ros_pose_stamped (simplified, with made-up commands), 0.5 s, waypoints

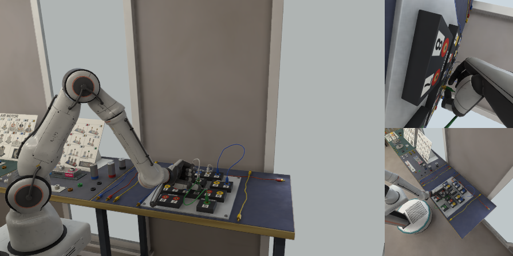R 568 -404 903, 45 -79 -41, 86 51 -5, 7, tips 24 47 155, 25 87 157, 9 62 99, -14 58 88, -31 55 83. Base. Camera -541 -717 1477, 92 28 -26, 29 -96 -2
pose: {position: {x: 0.5676, y: -0.4044, z: 0.9029}, orientation: {x: 0.401, y: 0.736, z: -0.287, w: 0.463}}
gripper: {position: 0.0065}
thumb: {thumb_x: 0.0244, thumb_y: 0.0467, thumb_z: 0.1548}
index: {index_x: 0.0251, index_y: 0.0870, index_z: 0.1565}
middle: {middle_x: 0.0094, middle_y: 0.0621, middle_z: 0.0993}
ring: {ring_x: -0.0145, ring_y: 0.0581, ring_z: 0.0883}
little: {little_x: -0.0306, little_y: 0.0553, little_z: 0.0831}
base: {forward: 0.0000, left: 0.0000, turn_left: 0.000}

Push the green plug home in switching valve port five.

pose: {position: {x: 0.5665, y: -0.4075, z: 0.9260}, orientation: {x: 0.477, y: 0.772, z: -0.153, w: 0.391}}
gripper: {position: 0.0077}
thumb: {thumb_x: 0.0247, thumb_y: 0.0459, thumb_z: 0.1546}
index: {index_x: 0.0252, index_y: 0.0875, index_z: 0.1564}
middle: {middle_x: 0.0087, middle_y: 0.0619, middle_z: 0.1047}
ring: {ring_x: -0.0143, ring_y: 0.0567, ring_z: 0.0936}
little: {little_x: -0.0296, little_y: 0.0554, little_z: 0.0848}
base: {forward: 0.0001, left: -0.0001, turn_left: 0.000}
